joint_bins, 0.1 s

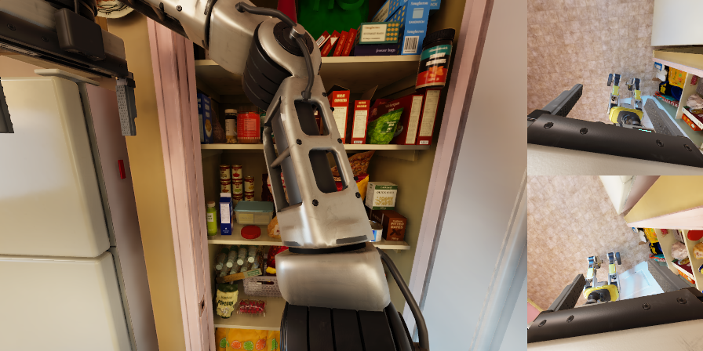R joints 163 24 -135 66 -32 114 -154, 377 -224 1327, 2 1 -100, 2 -100 -1, 110. L joints 162 25 -134 67 -31 114 -151, 374 215 1322, -1 -3 -100, 0 -100 3, 110. Torso joints 383. Camera 73 -87 1310, 34 -92 -21, -94 -35 0

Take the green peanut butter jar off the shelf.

127 138 138 137 119 120 124 255 119 137 145 141 130 120 145 255 127
